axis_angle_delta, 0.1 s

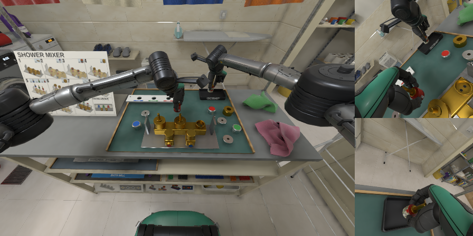R 736 -184 79, 0 0 -100, 85 -52 0, 22, tips 16 29 124, 24 66 125, 6 66 125, -10 42 56, -22 41 52. L 525 4 125, 0 0 -100, -97 23 0, 22, tips 15 -29 124, 24 -65 125, 5 -66 125, -10 -43 56, -22 -42 51. Base. Head 1 39. Camera 152 1 450, 68 1 -74, 1 -100 0

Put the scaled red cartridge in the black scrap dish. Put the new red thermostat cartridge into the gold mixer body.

right position: 1.1 -0.4 -0.6; rotation: -0.05 -0.17 -0.98 2.9; gripper: 0.8; thumb: 0.2 1.8 -0.6; index: -0.1 -0.9 -0.3; middle: 0.0 -1.1 -0.4; ring: 0.0 0.0 0.0; little: 0.0 0.0 0.0
left position: -2.1 -3.9 0.6; rotation: -0.05 0.00 -1.00 10.0; gripper: 0.7; thumb: 0.1 -1.7 -0.6; index: -0.1 0.8 -0.2; middle: 0.0 1.0 -0.4; ring: 0.0 0.0 0.0; little: 0.0 0.0 0.0
base: 0.0 0.0 0.0
